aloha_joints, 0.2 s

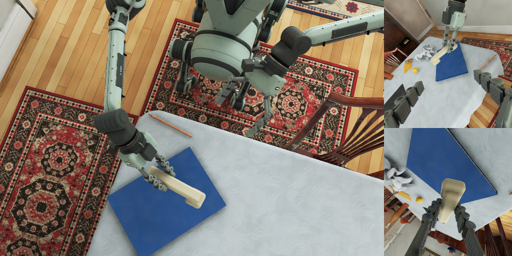R joints 114 8 -126 33 -22 65 -70, 800 -12 132, 30 57 -76, -95 19 -24, 33. L joints -33 131 59 115 -90 47 -153, 604 113 216, 75 -33 -57, -57 -77 -30, 116. Torso joints 139. Camera 856 76 1034, -23 -7 -97, -31 95 1
[-0.584, 2.283, 1.038, 2.016, -1.575, 0.815, -2.676, 1.00, 1.996, 0.140, -2.196, 0.583, -0.383, 1.141, -1.222, 0.28, 0.139]

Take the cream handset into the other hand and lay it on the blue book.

[-0.583, 2.283, 1.039, 2.015, -1.574, 0.816, -2.677, 1.00, 1.986, 0.120, -2.214, 0.570, -0.420, 1.099, -1.057, 0.20, 0.139]
